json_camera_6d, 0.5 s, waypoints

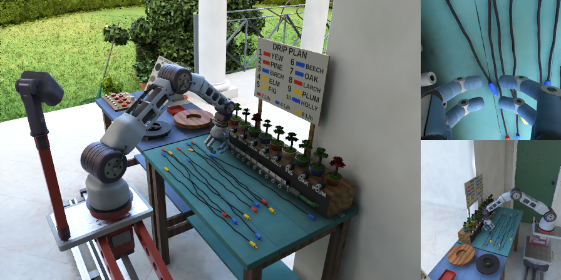R 30 63 1800, -16 90 40, -90 3 -42, 21, tips 18 -19 131, 18 19 130, -18 19 131, -18 -19 131. Base. Camera 915, 0 -89 -46
{"arm": {"position": [0.030, 0.063, 1.800], "rotation": [0.396, 0.426, -0.814, -0.905, 0.029, -0.425], "gripper": 0.021, "thumb": [0.018, -0.019, 0.131], "index": [0.018, 0.019, 0.130], "middle": [-0.018, 0.019, 0.131], "ring": [-0.018, -0.019, 0.131]}, "base": [0.000, 0.000, 0.000]}

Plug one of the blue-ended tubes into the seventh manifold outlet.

{"arm": {"position": [0.034, 0.064, 1.799], "rotation": [0.618, 0.357, -0.700, -0.770, 0.098, -0.630], "gripper": 0.022, "thumb": [0.018, -0.019, 0.130], "index": [0.018, 0.019, 0.131], "middle": [-0.018, 0.019, 0.131], "ring": [-0.018, -0.019, 0.130]}, "base": [0.000, 0.000, 0.000]}
